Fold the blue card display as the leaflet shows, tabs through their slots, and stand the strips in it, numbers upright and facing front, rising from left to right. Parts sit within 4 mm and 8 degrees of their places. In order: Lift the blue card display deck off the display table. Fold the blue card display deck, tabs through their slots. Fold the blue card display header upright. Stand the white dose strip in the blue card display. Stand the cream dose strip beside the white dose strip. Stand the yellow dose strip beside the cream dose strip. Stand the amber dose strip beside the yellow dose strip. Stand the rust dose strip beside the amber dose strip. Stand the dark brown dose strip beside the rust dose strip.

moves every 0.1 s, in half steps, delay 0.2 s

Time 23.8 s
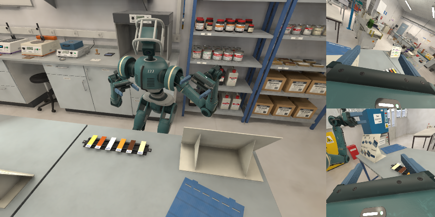C535 R451631477567507426426494433110e402694549 L535593420430506429430472566110e581662479

hold
R500502500
R505508498506498501500
R512518495515494502500e477488492
R516532491521490503500e460480489
R517548489532490504500e449474488
R513562489543492505500e441462483
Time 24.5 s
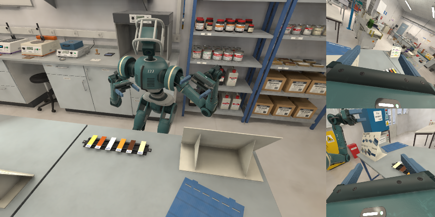C535 R452633477568512428428497431110e400693548 L535593420430506429430472566110e581662479

R504576489552496508500e430452482
R487590486562502511500e422440484
R465600485569512515500e415428488
R436604488574526516500e416418495
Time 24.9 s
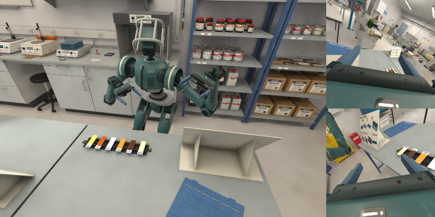C535 R455646474571535439431516429110e388686545 L535593420430506429430472566110e581662478

R406602489577540517500e416410504
R375594495577554517500e421402511
R348578503573566517500e425396525
R325560511569578515500e433394534
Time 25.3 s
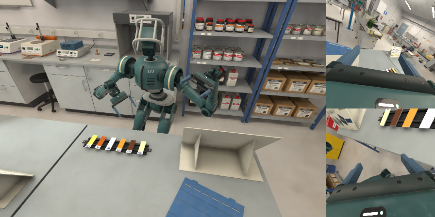C535 R442668471556571457418540459110e370668544 L535593420430506429430472566110e581662479

R312538522563588514500e447404542
R307520535555596512500e456408551
R316502547546598507500e464416560
R327488557538596505500e474424559
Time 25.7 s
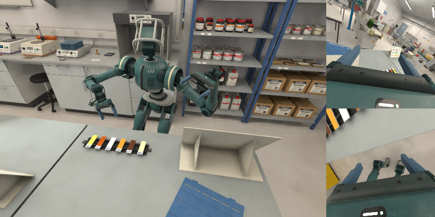C535 R406681474528593477411534530110e355647551 L535593420430506429430472566110e581662478

R346480564530590503500e482438561
R368478565525584500500e489452558
R390478563520576497500e493460551
R411480558515564497500e495470545
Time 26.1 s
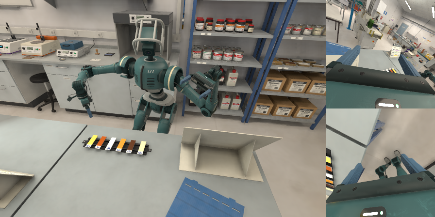C535 R368680486513599492455513588110e349631564 L535593420430506429430472566110e581662478

R434482548511550497500e499478538 Le500500500
R456488535508536498500e501486528
R474494522504522500500e501492519
R488496509
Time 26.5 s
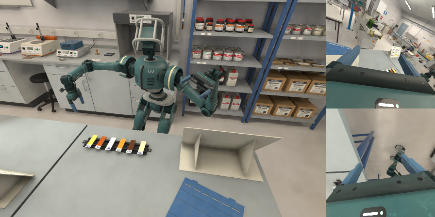C535 R348675498514599498503502600110e348624574 L535593420430506429430472566110e581662479

hold
R501500498
hold
hold
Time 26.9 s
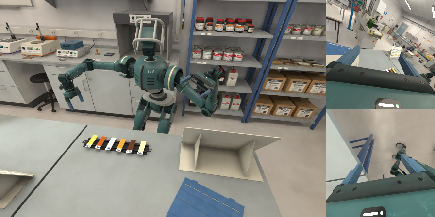C535 R345674501514599498513500599110e348622576 L535593420430506429430472566110e581662478

B501501503
B503502510
B505503519
B507504528
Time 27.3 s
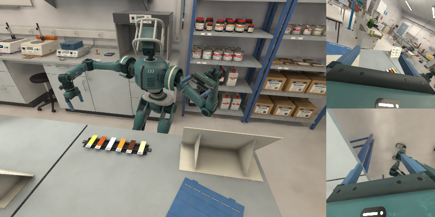C535 R345674500514599498512500599110e348623576 L536593420431506428430472566110e582662479

B509506535
B511508543
B512509550
B514510557
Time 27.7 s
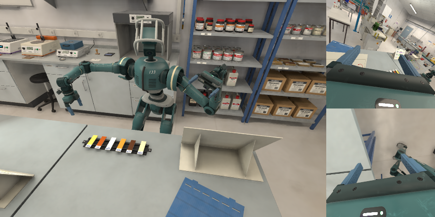C535 R351674484514599499503500600110e348623562 L549593421437506422424472559110e588662483

B516511563
B517512569
B518513573
B519514576
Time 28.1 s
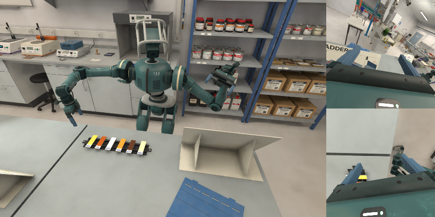C535 R367674454514599502485500599110e350623532 L573593427452506412415472545110e600662494

B519515579
B519515581
B520515582
B521515583
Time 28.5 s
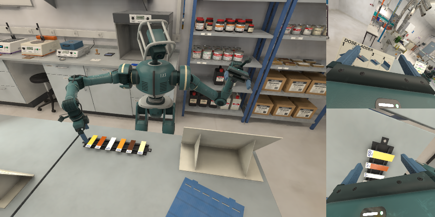C535 R397674420513599505462500593110e361623493 L602593442474506404407472524110e613662513

B520515583
B520515581
B519514578
B518513574
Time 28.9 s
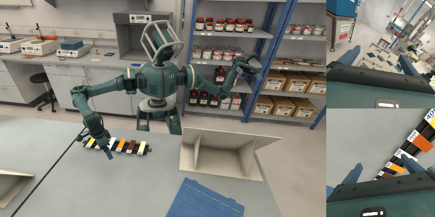C535 R435674392511599508440500580110e383623454 L629593464498506400404472500110e622662536

B517513570
B517512566
B515511561
B513509554
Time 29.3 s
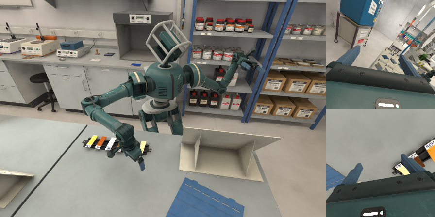C535 R474674377509599510424500565110e410623424 L648593490520506402406472479110e624662558

B511508547
B510507539
B508506531
B506504523
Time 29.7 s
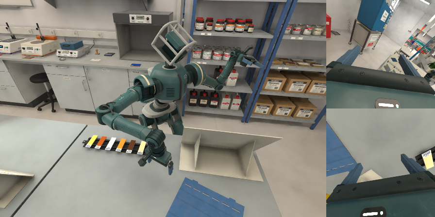C535 R504674371507599512415500553110e434623407 L657593510535506407411472464110e623662575

B504502515
B502501507
hold
hold
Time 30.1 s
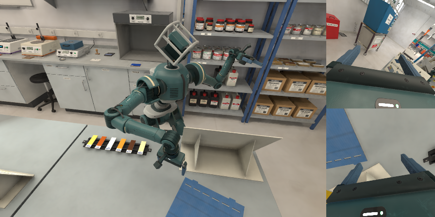C535 R515674370506599512412500547110e446623401 L660593518541506409413472459110e622662582

R523502496500500500460
R548504492500500500460
R572506489500500500460
R587506487500502500460
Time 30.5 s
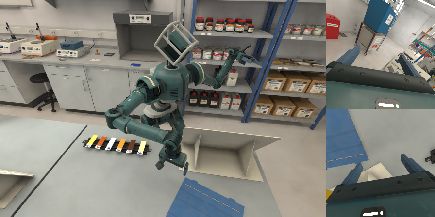C535 R519674369506599512412500547104e448623400 L660593518541506409413472459110e622662582

R597506485500502500460
R592506487500502500466
R574506490
R550504491
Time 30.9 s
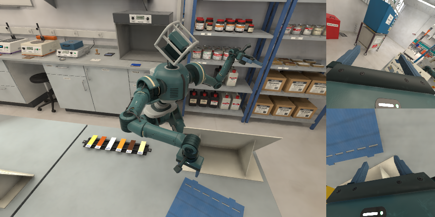C535 R538676367506599513412499548068e465623395 L660593518541506409413472459110e622662582

R526502494
hold
hold
hold
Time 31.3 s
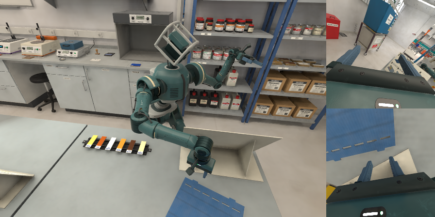C535 R547676365506599513413499549048e477623394 L660593518541506409413472459110e622662582

hold
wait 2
R499516502500500500496
R498534504
R495550504
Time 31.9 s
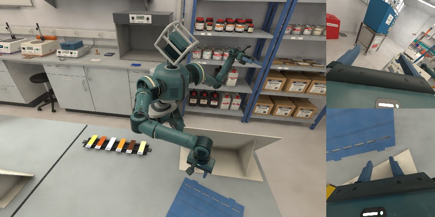C535 R547677365507599512413500548048e477623394 L660593518541506409413472459110e622662582

R496554503
R496548503
R497536501
R500524500
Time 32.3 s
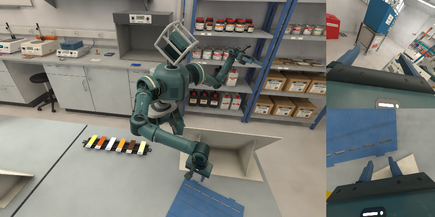C535 R546687366506599512413499548044e476627395 L660593518541506409413472459110e622662582

R500514500
R499506497
R497502494
hold
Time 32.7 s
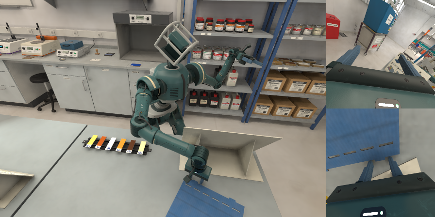C535 R546692366506599512413500548044e476629395 L660593518541506409413472459110e622662582

hold
R499502497500500500460
R499502497500500500460
R498502499500500500460
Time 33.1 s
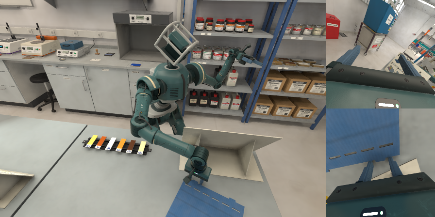C535 R546692366507599513413500549044e476630395 L660593518541506409413472459110e622662582

R500502500500500500466
hold
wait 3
R478494506501498498500
R452488512504496497500
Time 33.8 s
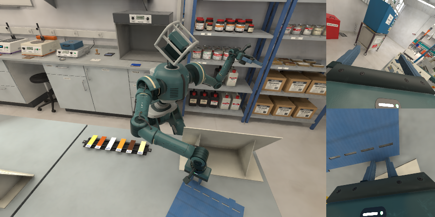C535 R545692365507599513413500549028e476630395 L660593518541506409413472459110e622662582

R430486516504496497500
R419492519503494499500
R411498520502494501500
R410500519502494501500
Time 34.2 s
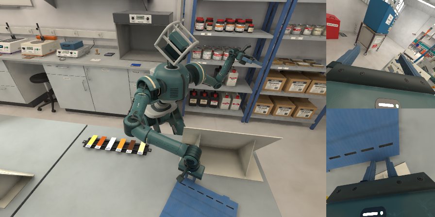C535 R536690367507599514412500547028e466629395 L660593518541506409413472459110e622662582

R411500520500494500500
R411500520500494500500
R411500520500494500500
R410500519502494501500
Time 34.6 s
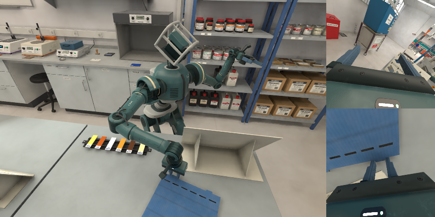C535 R517689371507599515409500542028e448628400 L660593518541506409413472459110e622662582

R410500519502494501500
R411500520500494500500
R411502520500494500500
R411502520500494500500
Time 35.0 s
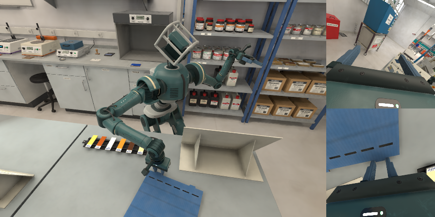C535 R498689375506599515408500538028e432627409 L660593518541506409413472459110e622662582

R411500520
R412498518500496500500
R410500519502494501500
R410500519502494501500e457498556
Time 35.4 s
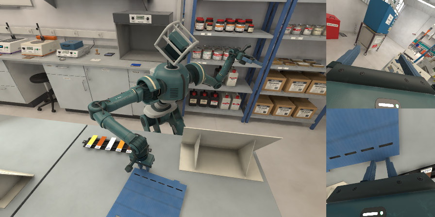C535 R478690380506599515406500534028e419625420 L660593518541506409413472459110e622662582

R411500520500494500500e460500560
R412500518500494500500e465498559
R411500520500494500500e470496559
R411502520500494500500
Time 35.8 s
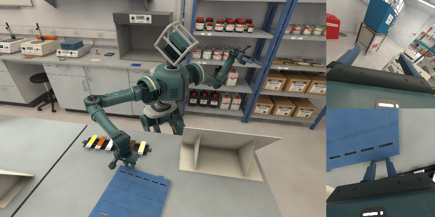C535 R459689384505599516405500530028e409624433 L660593518541506409413472459110e622662582

R410502519500494500500
R408500518499494502500
R410500519499494502500
R412500518500494500500e488502543
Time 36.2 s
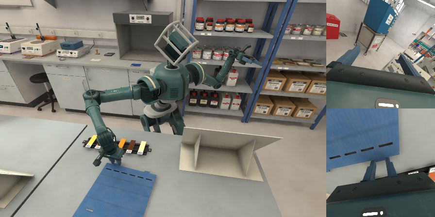C535 R439690388505599516403500525028e404623446 L660593518541506409413472459110e622662582

R412500518500494500500
R410500519
R410500519501496503500
R411500520501494503500
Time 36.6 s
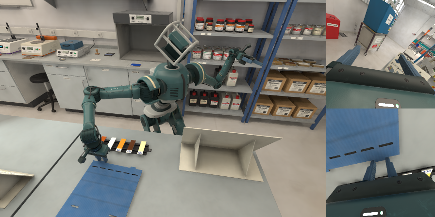C535 R420690392504599516402501521028e401622455 L660593518541506409413472459110e622662582

R411500520500494500500e496502523
R412500518500494500500e497506521
R428500515499494502500
R446500511
